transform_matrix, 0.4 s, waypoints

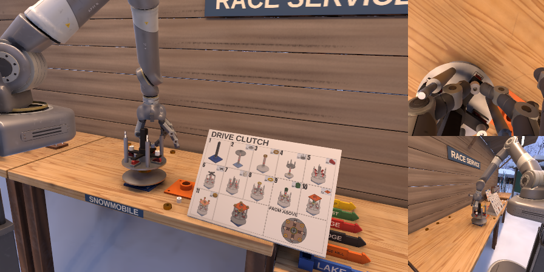R 534 -29 162, 18 11 -98, 67 -74 4, 12, tips 0 -20 175, 30 97 175, 0 15 178, -30 97 175. Base. Camera -293 -740 496, 84 48 -27, 50 -86 5
matrix: 0.719 0.670 0.182 0.534 0.663 -0.741 0.108 -0.029 0.207 0.042 -0.977 0.162; gripper: 0.012; thumb: 0.000 -0.020 0.175; index: 0.030 0.097 0.175; middle: 0.000 0.015 0.178; ring: -0.030 0.097 0.175
base: 0.000 0.000 0.000

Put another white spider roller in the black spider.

matrix: 0.720 0.670 0.182 0.534 0.663 -0.741 0.108 -0.029 0.207 0.043 -0.977 0.157; gripper: 0.000; thumb: 0.000 -0.015 0.174; index: 0.030 0.096 0.176; middle: 0.000 0.009 0.175
